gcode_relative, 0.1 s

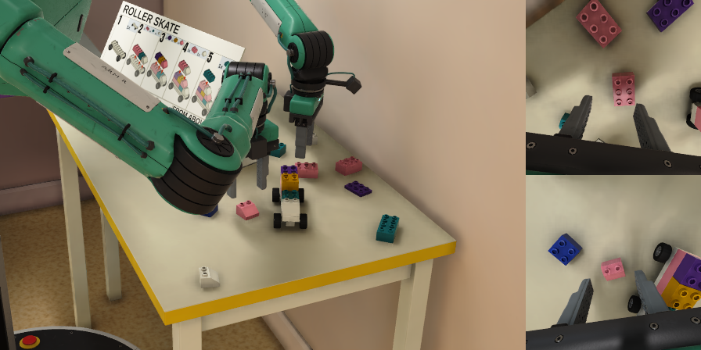R 444 57 60, 2 1 -100, 79 61 2, 54. L 542 250 59, -2 1 -100, -17 -99 0, 54. Base. Camera 584 -1294 799, -7 88 -47, 100 10 3

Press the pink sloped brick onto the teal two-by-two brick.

T1 G91 G1 X-0.2 Y0.2 Z-2.5 A-0.1 B0.1 C0.7 S54.5
T2 G91 G1 X1.5 Y-2.8 Z-3.8 A-0.2 B0.1 C4.2 S54.1
